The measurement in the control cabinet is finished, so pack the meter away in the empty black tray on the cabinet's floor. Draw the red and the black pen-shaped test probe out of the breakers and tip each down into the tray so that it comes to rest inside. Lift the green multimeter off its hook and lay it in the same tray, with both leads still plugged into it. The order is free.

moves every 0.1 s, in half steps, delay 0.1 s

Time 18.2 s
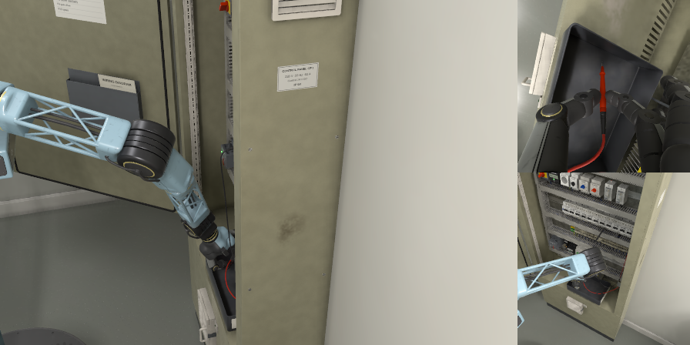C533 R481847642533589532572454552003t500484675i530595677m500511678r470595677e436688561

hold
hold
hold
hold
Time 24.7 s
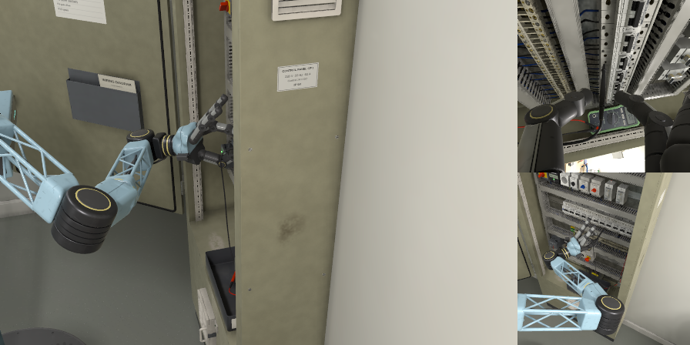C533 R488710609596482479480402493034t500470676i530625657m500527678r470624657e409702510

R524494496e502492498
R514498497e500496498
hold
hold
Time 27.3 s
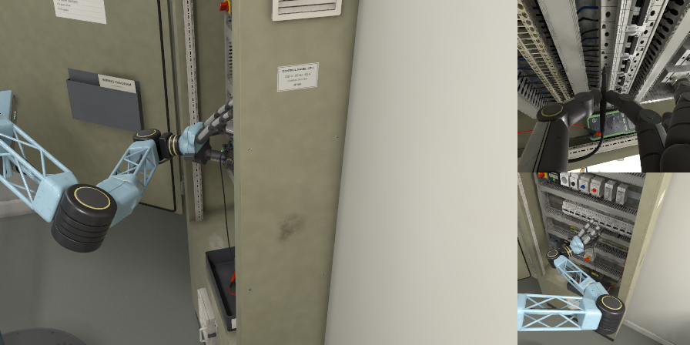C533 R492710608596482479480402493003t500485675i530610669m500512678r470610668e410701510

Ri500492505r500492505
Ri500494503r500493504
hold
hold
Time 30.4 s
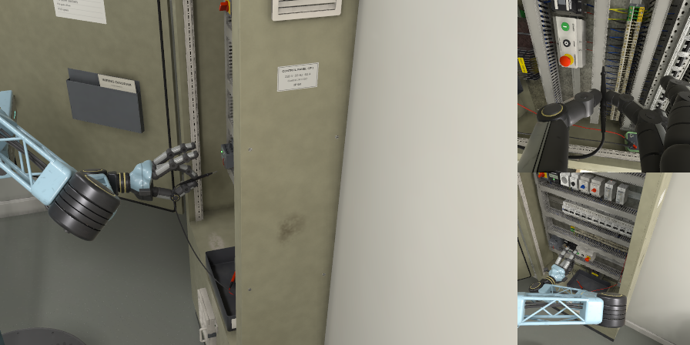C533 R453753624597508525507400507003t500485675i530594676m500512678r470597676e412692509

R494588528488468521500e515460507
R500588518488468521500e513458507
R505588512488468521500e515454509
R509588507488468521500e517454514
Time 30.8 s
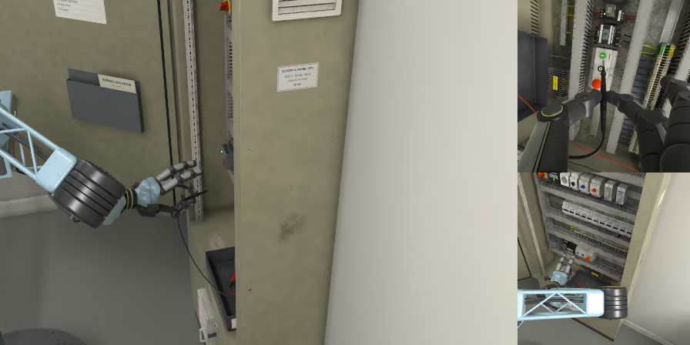C533 R452773629586524544518403519003t500485675i530594676m500512678r470597676e415685511

R514588503488468521500e519458518
R516590501488468521500e518466520
R516588503488468521500e520474526
R516588503488470521500e518484524
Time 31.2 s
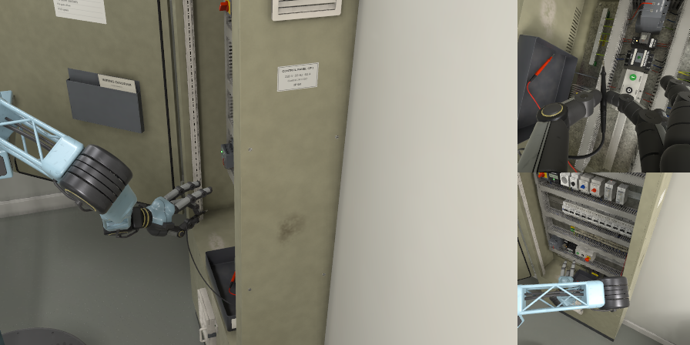C533 R454790631572538558524408531003t500485675i530594676m500512678r470597676e418679514

R516588503488470521500
R518586504488468521500
R522582504488468521500
R522566506490474517500
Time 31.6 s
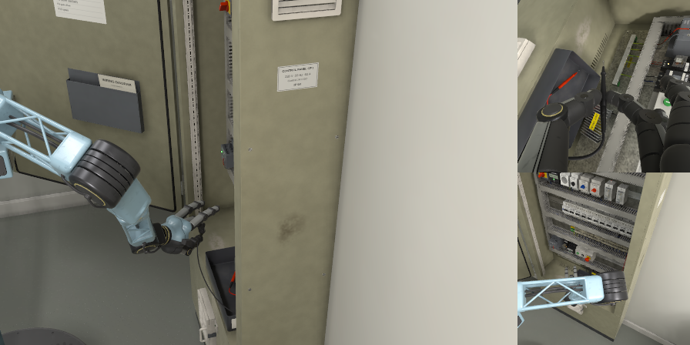C533 R458812632548554569528416546003t500485675i530594676m500512678r470597676e422679519

R520542504493480513500
R518528502493484511500
R520524504493486509500e494522497
R520524506495486510500e505514512
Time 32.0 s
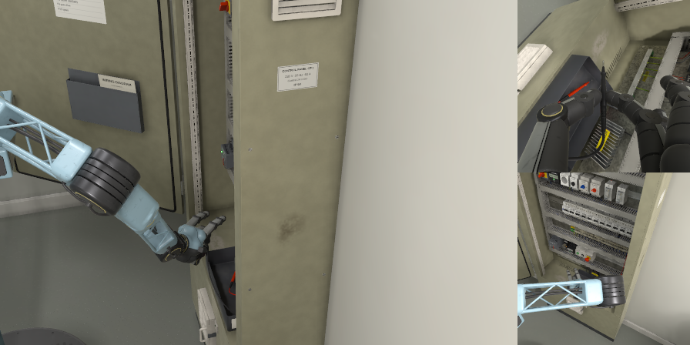C533 R461821633533561572529421554003t500485675i530594676m500512678r470597676e421684520

R522518504495488508500e523490536
R524514502495488508500e539472562
R524512504495488508500e547458580
R522512506495488508500e548462592
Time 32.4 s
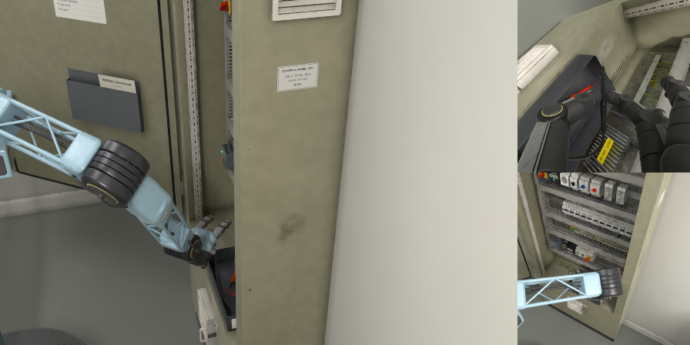C533 R466826634521566572528425560003t500485675i530594676m500512678r470597676e425683527

R527516508495488508500e542468596
R539530509493486509500e539488610
R547542512493484509500e531512609
R545550514495488508500e518538590
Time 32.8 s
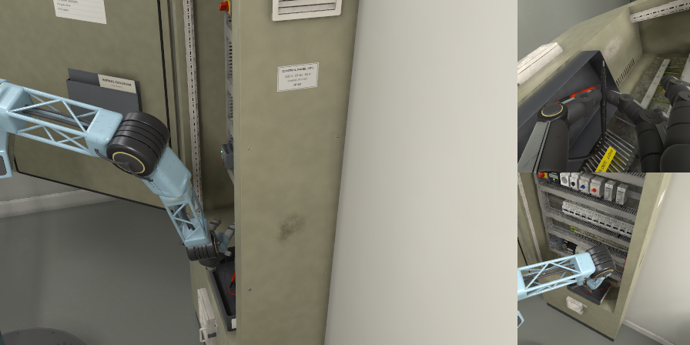C533 R473832635509570571525429566003t500485675i530594676m500512678r470597676e435677549

R539554509e506552565
R535556509498500500500e498558546
R531554509e495560536
R523544508e494548528
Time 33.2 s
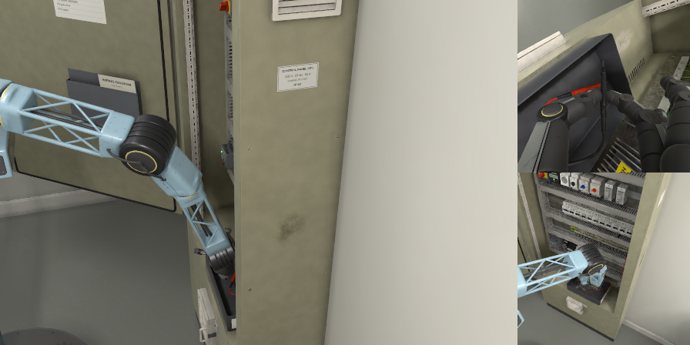C533 R482843638504571570524431568003t500485675i530594676m500512678r470597676e437688565

R518532504e494538518
R516526503e493532513
R514522503
R508514503
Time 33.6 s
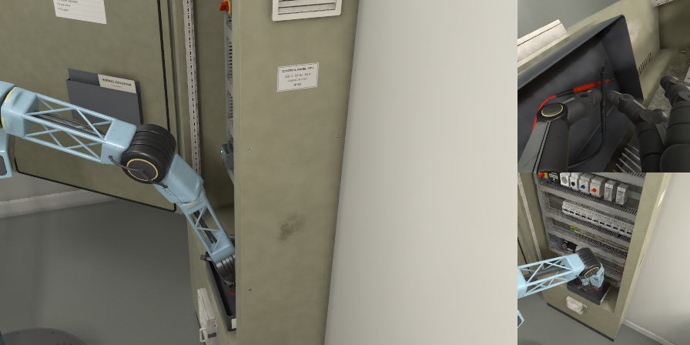C533 R486850639504571570525431568003t500485675i530594676m500512678r470597676e436697570

hold
hold
hold
Rt500510496m500485494
Rt500503499m500496499
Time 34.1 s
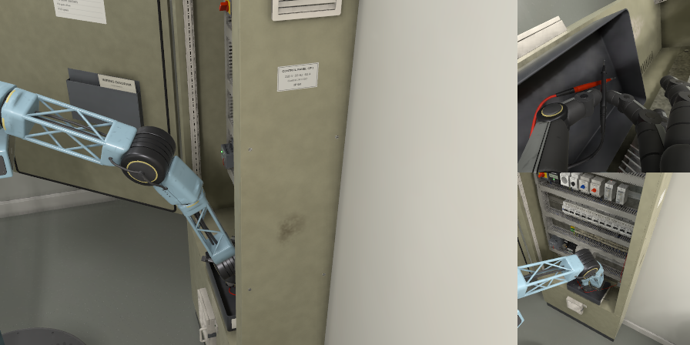C533 R487852639504571570525431568003t500485675i530594676m500512678r470597676e435699572

Rt500499500m500501500
hold
Rt500499499m500500499
Rt500499500
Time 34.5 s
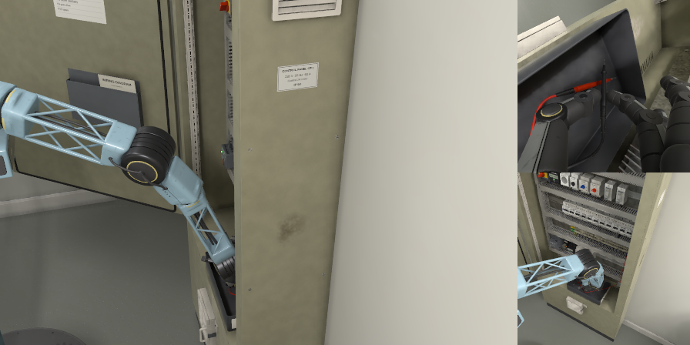C533 R487852639505571570525431568007t500484676i530594676m500514678r470597676e435699571

Rt500497500i500504498m500504500r500503498
Rt500492500i500513494m500509500r500512493
Rt500489500i500520489m500511500r500517490
Rt500490500i500516490m500510500r500516490
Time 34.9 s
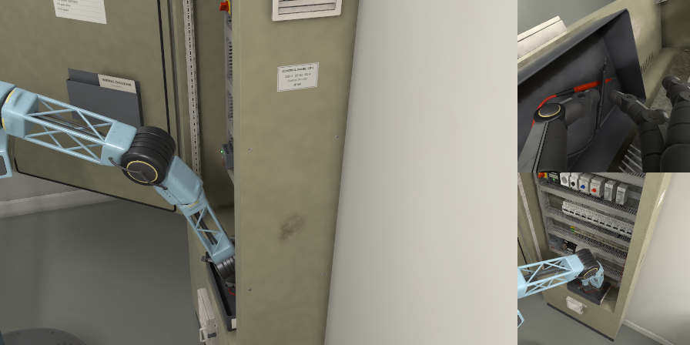C533 R487852639505571570525431568011t500482676i530596675m500516678r470599675e435699571

Ri500514490r500514490
Ri500510492r500510492
Ri500507495r500507494
Ri500505496
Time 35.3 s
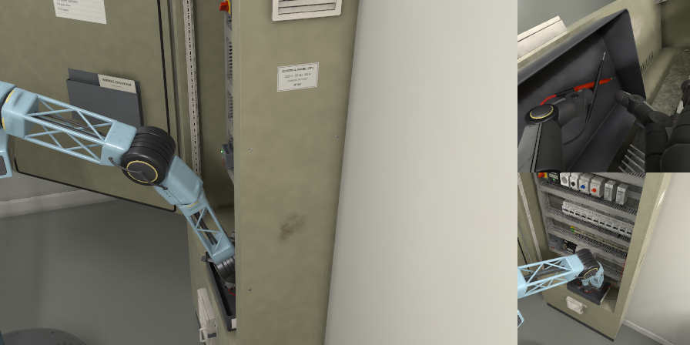C533 R487852639505571570525431568032t500471676i530617663m500527678r470619662e435699571

R496496500i500504497r500502498
R486478497
R477456492r500502498
R465434487r500503497
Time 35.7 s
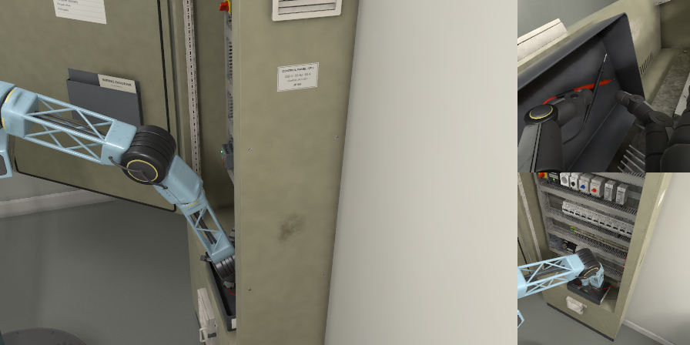C533 R485850639505571570524431568034t500470676i530625657m500527678r470622659e436697570

R455424486e507416442
R449420486496502500500e500412430
R447426485494504497500e494418431
R459448490494504497500e492440451
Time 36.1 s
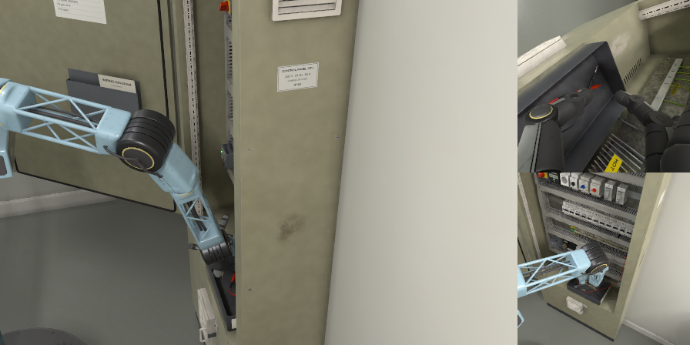C533 R476835636506572569525432569034t500470676i530625657m500527678r470622659e437679557

R470472493494504497500r500504496e490472457
R474482496492504497500e486486453
R474478494492504495500e479498438
R474478494494506495500e467516417
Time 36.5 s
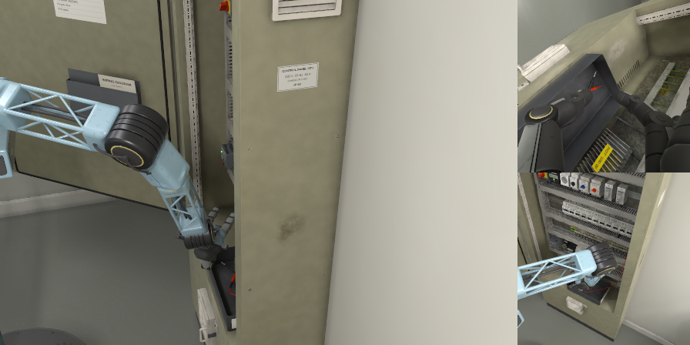C533 R469826634511576564525435572034t500470676i530625657m500527678r470622659e434671545

R474480496494506497500e451542395
R474482498494504497500e436564386
R478482496494504495500
R480480496494504495500
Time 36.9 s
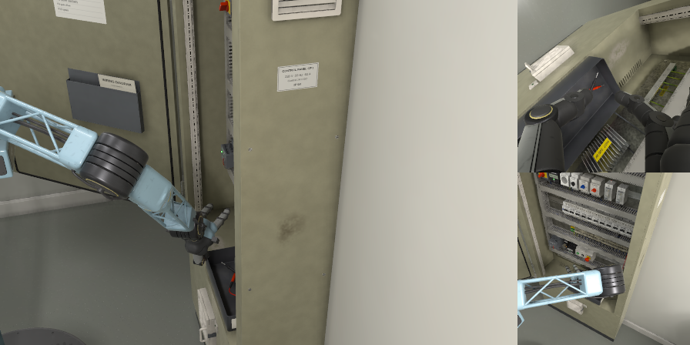C533 R463822633516579560527438574034t500470676i530625657m500527678r470622659e424679523

R482480496494504495500
R482484496494504495500
R480484496494506495500
R478482496494506495500
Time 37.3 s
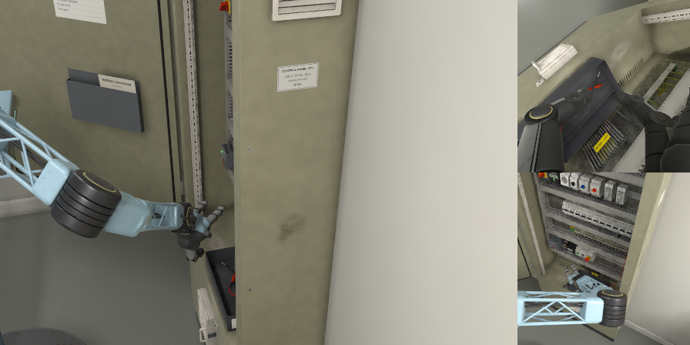C533 R459818632520581555527441576034t500470676i530625657m500527678r470622659e411692508

R462472493489508493500
R445458489483512490500
R447456489483514488500
R460466493487510491500
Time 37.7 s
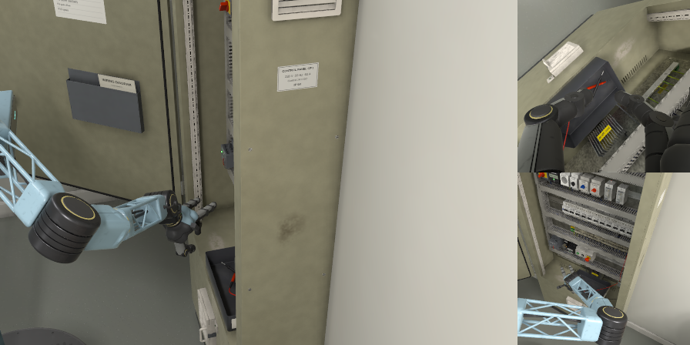C533 R451812630528584546529447579034t500470676i530625657m500527678r470622659e400702499

R478482498492506495500
hold
R498500500498500500500
hold
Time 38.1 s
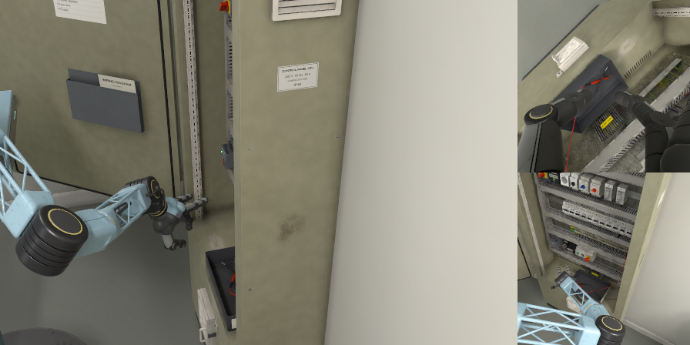C533 R446807628534585540531450581034t500470676i530625657m500527678r470622659e395706497

hold
Rt500494503i500497503m500506502r500501499
Rt500475507i500487511m500525506r500491507
Rt500457505i500475517m500540504r500483512
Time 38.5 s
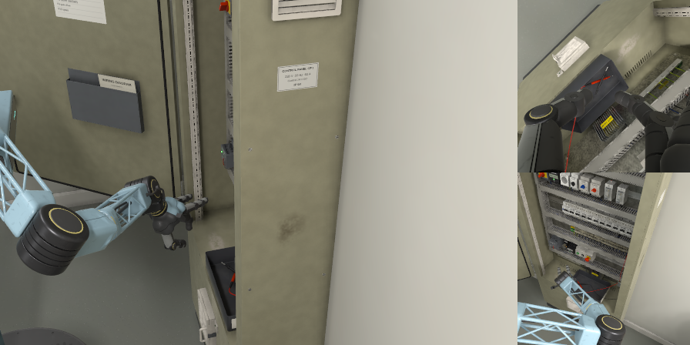C533 R446807628534585539531451581036t500469676i530625657m500529678r470622660e396705497

Rt500445498i500476516m500551498r500475515
Rt500459494i500480510m500535495r500485508
Ri500487506m500523495r500494502
Rt500490496r500502498
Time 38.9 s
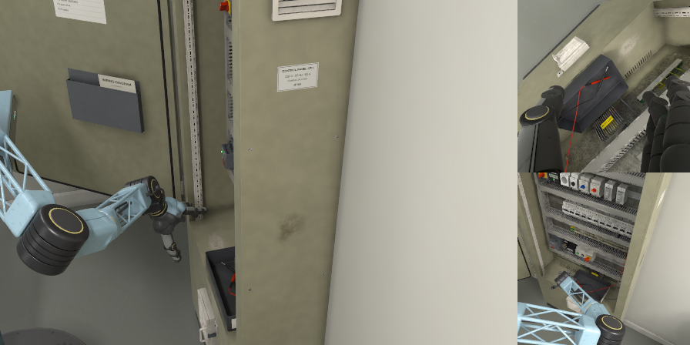C533 R446807628534586539531451581129t500423682i530601674m500576682r470596677e396705497

Ri500497501r500505497
R500498500t500498498i500498500m500500499r500501497
R503478494494504495500t500503499i500495500m500495500r500497497
R505452484487510491500t500507500i500492500m500492500r500493498
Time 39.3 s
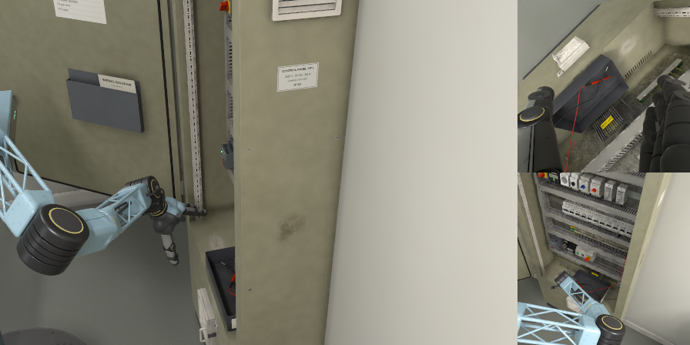C533 R446807628534586539531451581152t500408676i530590678m500590678r470589681e396705497

R508430479481514488500t500509500i500491500m500491500r500492498
R510416475477516486500t500510500i500490500m500490500r500491499
R510412473475518486500t500509499i500490499m500490499r500491499e533464517
R512410473475518486500t500508500i500490500m500490500r500491500e538462525
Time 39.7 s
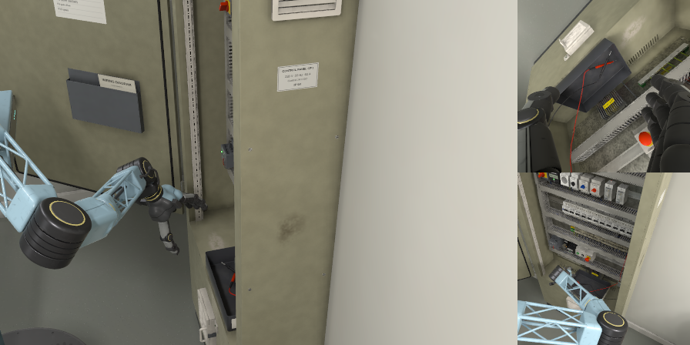C533 R448793624544586525535458584137t500418676i530579679m500578678r470578679e399700497

R512412475475518486500t500506500i500490500m500490500r500490500e545454532
R512412473473518484500t500507500i500490500m500490500r500489500e549452538
R512412473473518484500t500507500i500489500m500489500r500489500e549452540
R512412473473518486500t500508500i500489500m500489500r500489500e548450544
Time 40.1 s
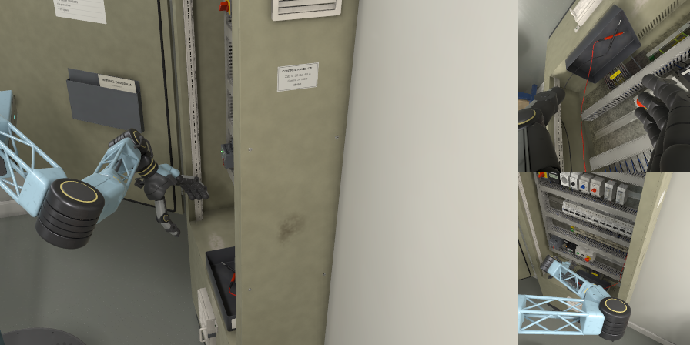C533 R450776618554584506541468585118t500426676i530567678m500567678r470567678e407690502

R512410473473520486500t500508499i500489500m500489500r500489500e548450546
R512412475473520484500t500509500i500489500m500489500r500489500e548450550
R512412475473518484500t500510500i500489500m500488500r500489500e544448550
R514412473473518484500t500510500i500489500m500488500r500489500e540446550
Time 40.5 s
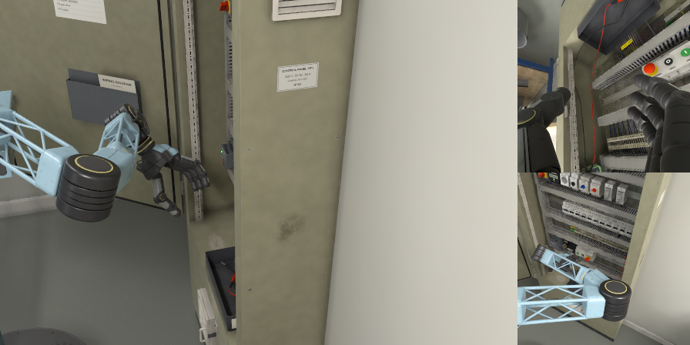C533 R453757611562576483550478584095t500435676i530554678m500553678r470554678e416679511

R512424477477516486500t500510500i500488500m500488500r500488500e532454545
R510440483481514490500t500510500i500488500m500489500r500488500e525466534
R507448485483512490500t500510500i500488500m500489500r500488500e525454536
R510450483483512490500t500511500i500489500m500489500r500489500e525420540
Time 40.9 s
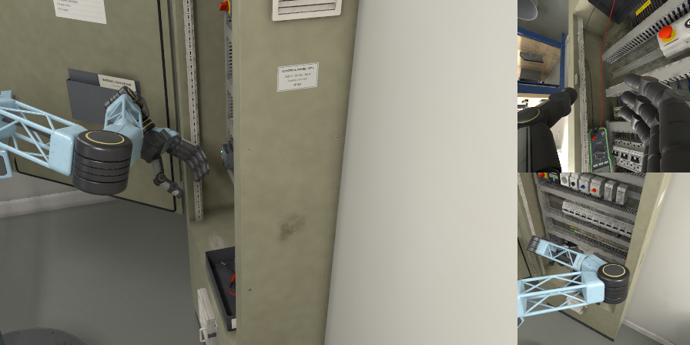C533 R456738605567564462558487580067t500447676i530538678m500537678r470538678e422669519

R509446485485512491500t500511500i500494500m500495500r500495500e524386552
R509446485485512491500t500512500i500496500m500496500r500496500e517380554
R510446483485512491500t500512500e509386553
R514440477483512490500t500512500e501390556
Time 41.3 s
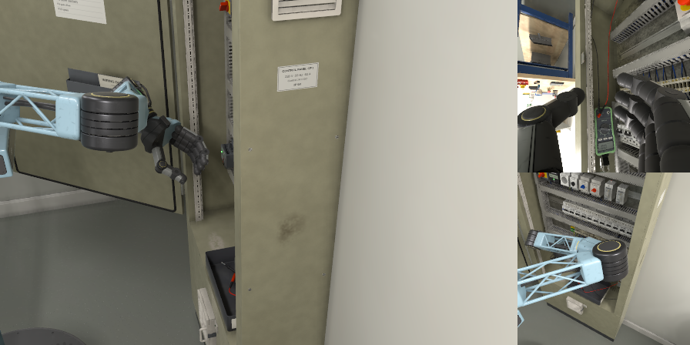C533 R458726601568554450564491576046t500459676i530528678m500528678r470529678e426648529

R520430474481514490500t500504498i500497499m500497499r500497499e493384554
R525428472483514490500t500502500i500499500m500499500r500499500e486394549
R528428472483514490500t500503500e482408541
R526436474485512493500t500506499i500498500m500498500r500498500e481418538
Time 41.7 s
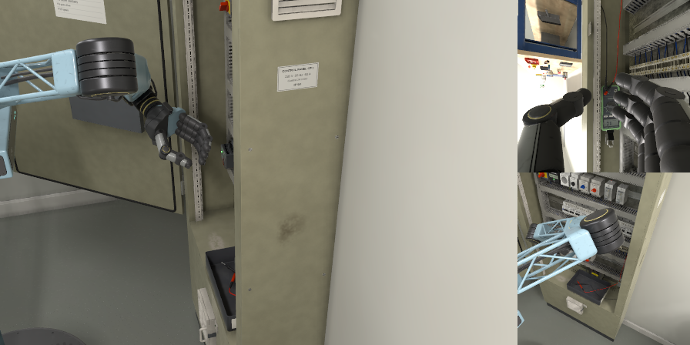C533 R462711595566541437570495571034t500468676i530526678m500526678r470526678e425624540

R524450478488508495500t500501500i500501500m500501500r500501500e477422538
R522458482492506495500t500501500i500501500m500501500r500501500e475426538
R522462482492506495500e475432538
R524462482492506495500e475436538
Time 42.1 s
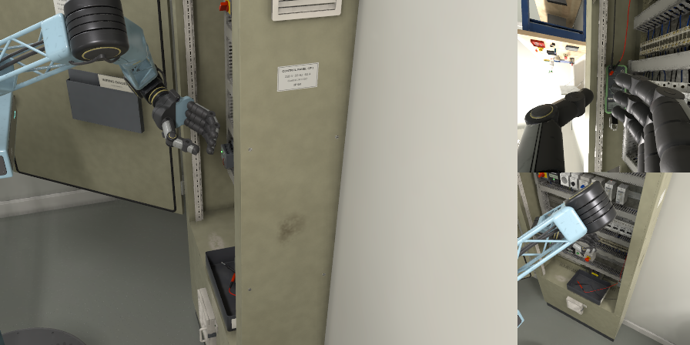C533 R468699590563532429575498566032t500471676i530526678m500526678r470526678e420606548

R526462482494506495500e473440538
R526464482494504495500e471442538
R526464480494504495500e471446538
R528464482494504497500e471450536
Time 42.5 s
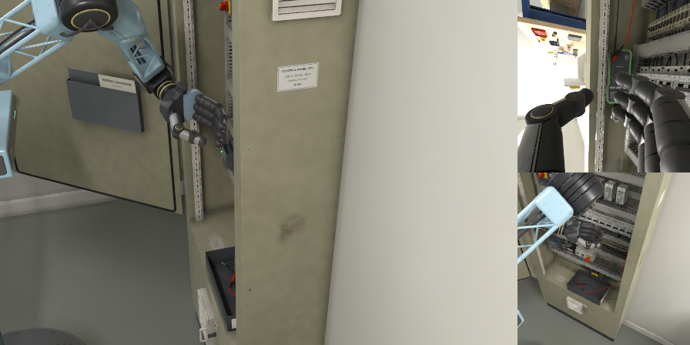C533 R473691586561525425577499563032t500471676i530527678m500527678r470527678e414593556

R530466482496504498500e471454536
R530466480496504498500e471458536
R530466480496502498500e473462532
R530468480496502498500e480472520
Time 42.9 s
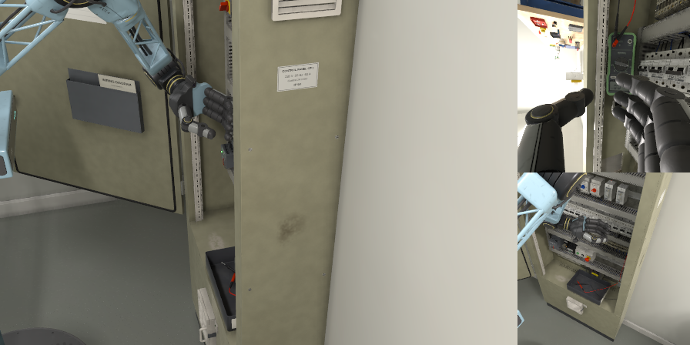C533 R479684582560522423579499561032t500471676i530527678m500527678r470527678e408583564

R530468480496504498500e487484507
R532468481496504498500e490492497
R532466481496502498500
R530466480496502498500
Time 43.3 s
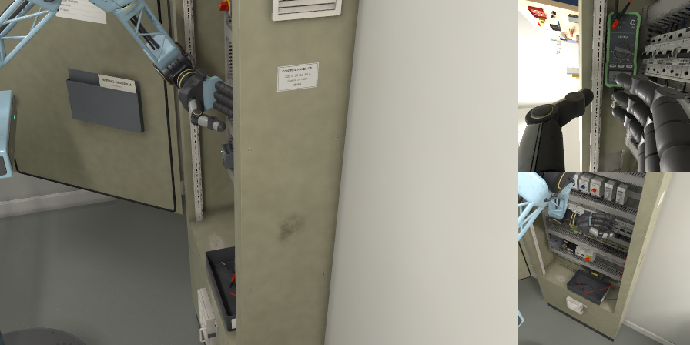C533 R486676577558518420581500558032t500471676i530527678m500527678r470527678e405579566

R530468480496502496500
R532470481494502495500
R532470481494502497500
R530468482496502498500e499498494
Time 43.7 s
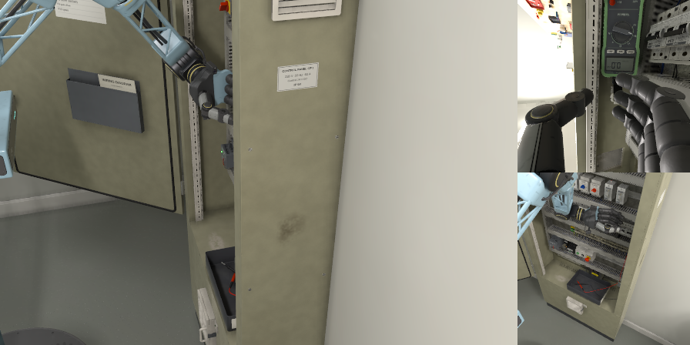C533 R493669573556514418582500557032t500472676i530527678m500527678r470527678e403577566

R528470482496502498500e499500492
R517482487
R506494495
hold
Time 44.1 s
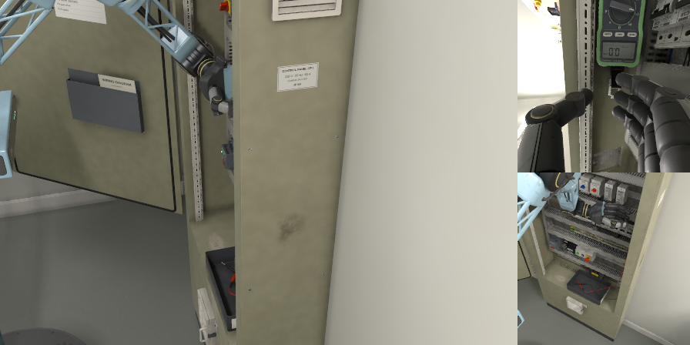C533 R499663569555511417583500555032t500472676i530527678m500527678r470527678e402577565

hold
Ri500495500
hold
Ri500495500
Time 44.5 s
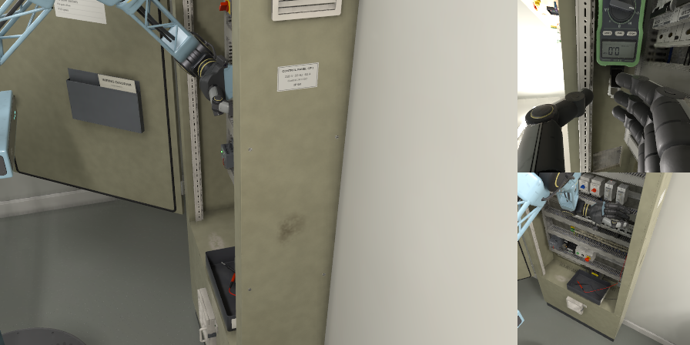C533 R499663569555511417583500556032t500472676i530526678m500527678r470527678e402577565

Ri500494499
Ri500494499
Ri500494499
Ri500494499
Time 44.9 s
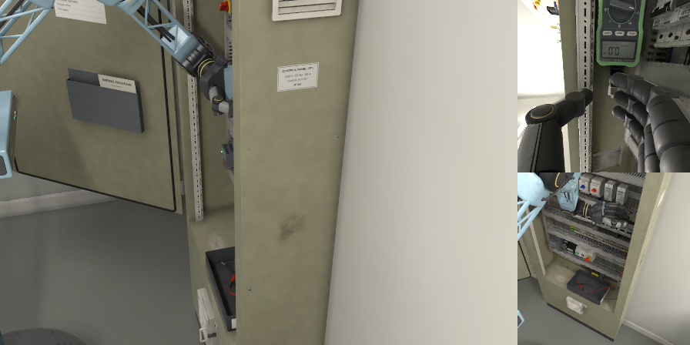C533 R499663569555511417583500556032t500472676i530519678m500527678r470527678e402577565

Ri500494499
Ri500494499
Ri500494499
Ri500495499
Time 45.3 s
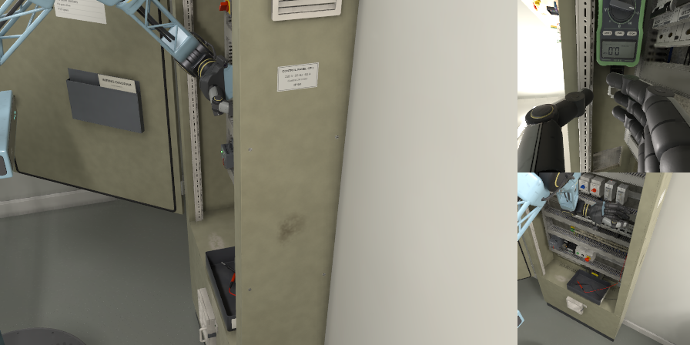C533 R499663569555511417583500556032t500471676i530511676m500527678r470527678e402577565

hold
R502498500498500500500
R512498495494500501500
R523498488488500505500
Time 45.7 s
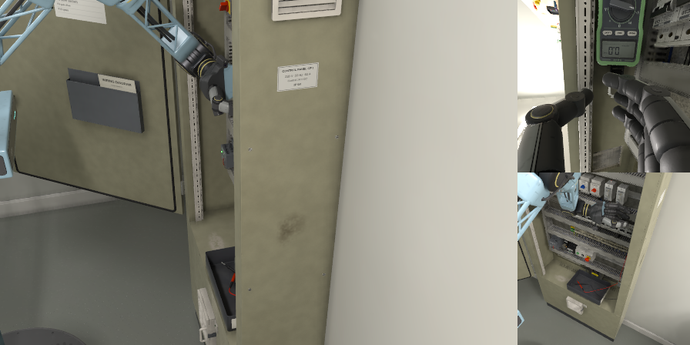C533 R499663569555510417583500556032t500471676i530507675m500527678r470527678e402577565

R532498483481500508500
R536498481479498508500
R534498483481498506500
R528498482486500505500
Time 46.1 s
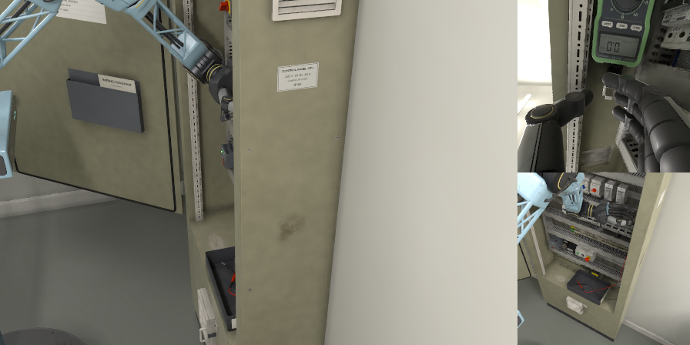C533 R505662566555504416583510555032t500471676i530506675m500527678r470527678e406580567

R522502482492500503500
R517504483e507510489
R516504481
R515504483
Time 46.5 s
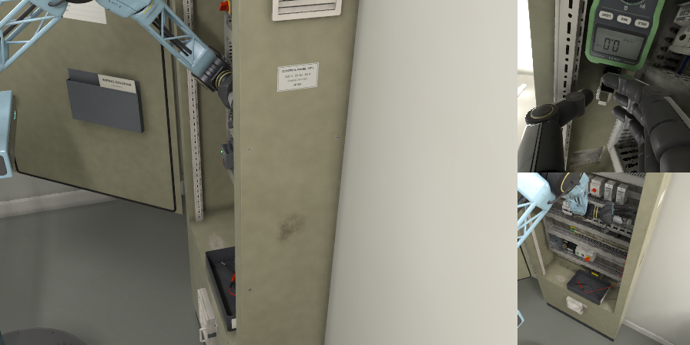C533 R511662562555498416583518554032t500471676i530506675m500527678r470527678e409583567

R509502491
hold
hold
R500500500
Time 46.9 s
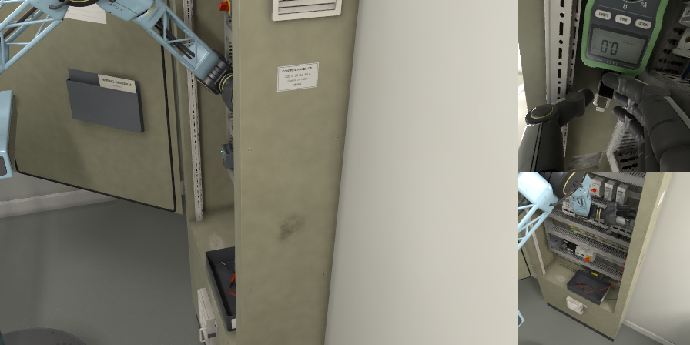C533 R513663560555498417582517554032t500471676i530506675m500527678r470527678e409584566

hold
hold
hold
hold
R500502500
